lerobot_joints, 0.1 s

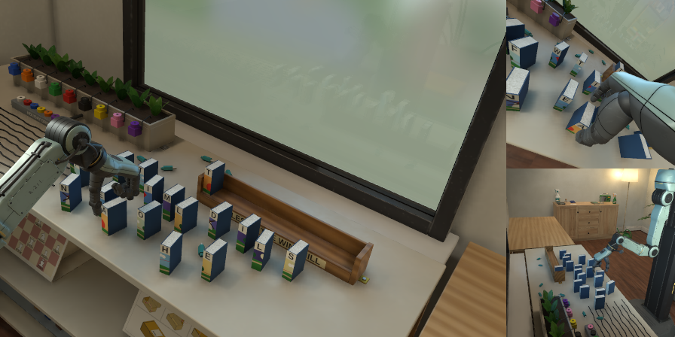R joints 0 -3 122 -6 -83 8, 535 2 849, 0 0 -100, 99 -16 0, 51, tips 19 8 149, 19 103 150, 8 53 89, -13 48 80. Torso joints 642. Base. Camera -196 -729 1591, 77 38 -52, 51 -85 12
{"j1.pos": -0.2, "j2.pos": -3.3, "j3.pos": 122.1, "j4.pos": -5.5, "j5.pos": -82.5, "j6.pos": 8.4, "grip.pos": 44, "thumb_x.pos": 19.3, "thumb_y.pos": 8.0, "thumb_z.pos": 149.0, "index_x.pos": 19.5, "index_y.pos": 103.2, "index_z.pos": 150.2, "middle_x.pos": 7.8, "middle_y.pos": 52.8, "middle_z.pos": 89.3, "ring_x.pos": -13.2, "ring_y.pos": 48.3, "ring_z.pos": 79.6, "t1.pos": 641.8, "forward.pos": 0.0, "left.pos": 0.0, "turn_left.pos": 0.0}

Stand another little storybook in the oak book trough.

{"j1.pos": -0.2, "j2.pos": -3.9, "j3.pos": 121.3, "j4.pos": -5.5, "j5.pos": -80.8, "j6.pos": 8.6, "grip.pos": 32, "thumb_x.pos": 19.3, "thumb_y.pos": 18.2, "thumb_z.pos": 149.0, "index_x.pos": 19.5, "index_y.pos": 92.6, "index_z.pos": 150.2, "middle_x.pos": 7.8, "middle_y.pos": 52.5, "middle_z.pos": 88.9, "ring_x.pos": -13.2, "ring_y.pos": 48.6, "ring_z.pos": 79.1, "t1.pos": 641.9, "forward.pos": 0.0, "left.pos": 0.0, "turn_left.pos": 0.0}
